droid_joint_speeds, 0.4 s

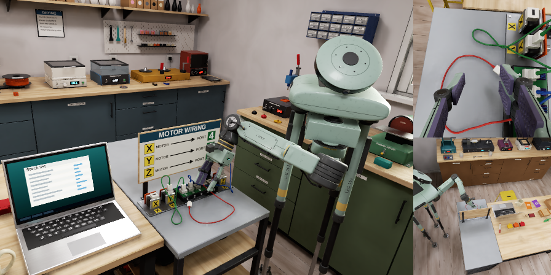R joints 0 109 75 116 97 93 -87, 522 -426 114, 43 -27 -86, -51 -86 1, 50. Torso joints 618. Base. Camera 1481 -171 704, -89 -25 -38, -30 95 9

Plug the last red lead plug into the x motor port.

[0.24, -0.01, 0.11, -0.51, -0.32, 0.21, -0.26, 0.58, 0.000, 0.000, 0.000, 0.000]
